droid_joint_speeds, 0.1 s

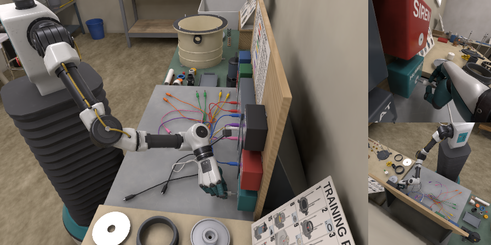R joints -1 46 66 -11 -79 139, 279 -745 841, 19 -50 -84, -67 -70 26, 3, tips 17 33 107, 18 57 109, 6 45 63, -10 43 56, -22 42 51. Torso joints 379. Base. Camera -97 -1093 1583, 42 64 -64, 81 -58 -5

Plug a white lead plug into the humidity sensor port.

[0.00, 0.00, 0.00, 0.00, 0.00, 0.00, 0.94, -0.001, -0.026, 0.001, -0.002, 0.030, 0.000, 0.000, 0.000, 0.000, 0.000, 0.000, 0.000, 0.000, 0.000, 0.000, 0.000, 0.000, 0.000, 0.00]
